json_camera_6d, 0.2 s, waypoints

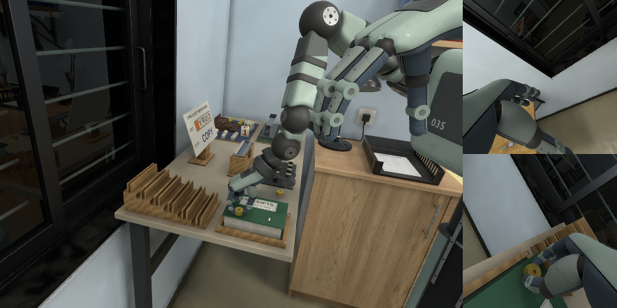R 21 142 747, -7 92 39, -100 -5 -7, 9, tips 13 25 104, 13 55 105, 6 38 53, -9 36 47. L 125 -27 263, -8 91 40, 99 1 17, 81, tips 13 10 103, 18 -89 104, 3 -89 105, -11 -90 102. Base. Camera 1315, 8 -91 -40
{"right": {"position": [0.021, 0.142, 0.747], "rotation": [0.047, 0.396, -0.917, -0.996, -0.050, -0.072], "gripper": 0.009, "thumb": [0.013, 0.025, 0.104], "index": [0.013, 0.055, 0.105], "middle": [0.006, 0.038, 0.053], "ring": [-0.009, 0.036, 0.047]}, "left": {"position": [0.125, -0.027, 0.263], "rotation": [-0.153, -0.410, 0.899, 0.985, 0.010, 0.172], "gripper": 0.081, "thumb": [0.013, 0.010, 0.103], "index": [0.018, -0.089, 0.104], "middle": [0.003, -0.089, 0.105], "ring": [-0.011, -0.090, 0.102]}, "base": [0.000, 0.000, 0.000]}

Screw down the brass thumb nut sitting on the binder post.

{"right": {"position": [0.020, 0.141, 0.749], "rotation": [-0.388, 0.341, -0.856, -0.918, -0.221, 0.328], "gripper": 0.000, "thumb": [0.013, 0.032, 0.102], "index": [0.014, 0.044, 0.102], "middle": [0.006, 0.038, 0.053], "ring": [-0.009, 0.036, 0.048]}, "left": {"position": [0.126, -0.027, 0.263], "rotation": [-0.153, -0.409, 0.900, 0.985, 0.011, 0.172], "gripper": 0.081, "thumb": [0.013, 0.010, 0.103], "index": [0.018, -0.089, 0.104], "middle": [0.003, -0.089, 0.105], "ring": [-0.011, -0.090, 0.102]}, "base": [0.000, 0.000, 0.000]}
